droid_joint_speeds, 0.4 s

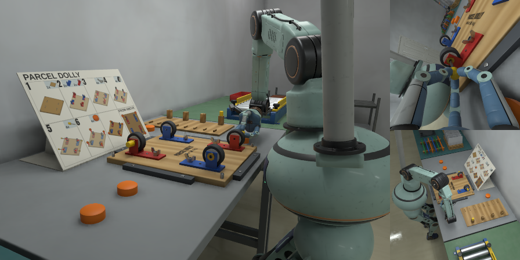R joints 60 61 99 31 93 2, 197 -188 859, 0 97 -23, 0 -23 -97, 11, tips 0 -14 145, 11 6 145, -12 7 146. Torso joints 273. Base. Camera -72 805 1114, 41 -88 -24, -91 -42 2

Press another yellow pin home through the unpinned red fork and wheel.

[-0.03, -0.02, 0.08, 0.02, -0.04, -0.02, 0.85, 0.000, 0.000, 0.000, 0.000, 0.000, 0.000, 0.000, 0.000, 0.000, 0.000, 0.000, 0.000, 0.000]
